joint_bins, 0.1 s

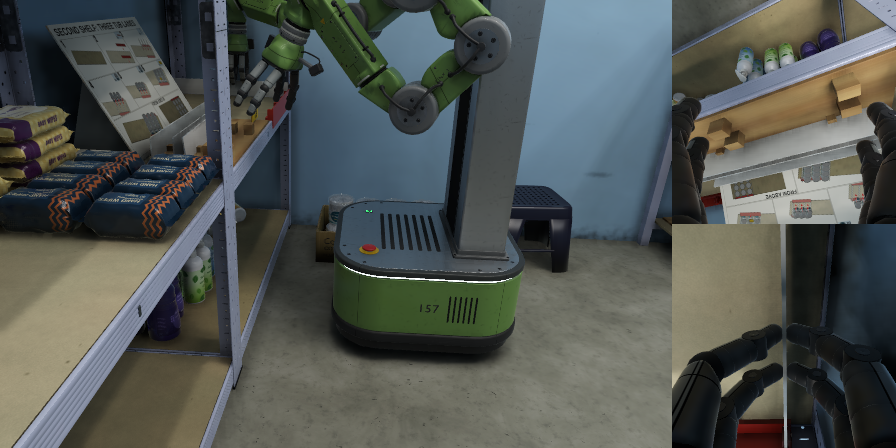R joints 34 54 31 15 136 125 -168, 594 -539 537, 1 -1 -100, 1 -100 1, 1, tips 19 -8 146, 18 9 146, -18 9 146, -18 -8 146. L joints -14 -50 81 110 114 154 14, 388 122 591, 41 -9 -91, 40 91 9, 126, tips 18 74 147, 18 -74 147, -18 -74 147, -18 74 147. Torso joints 258. Base. Camera 173 1316 817, 4 -92 -39, -100 -6 3

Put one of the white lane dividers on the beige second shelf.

128 128 128 128 128 128 128 8 128 128 128 128 129 128 128 129 128 128 127 128 128 128 128 128 128 128 128 255 128 128 128 128 128 128 128 128 128 128 128 128 128 128 128 128
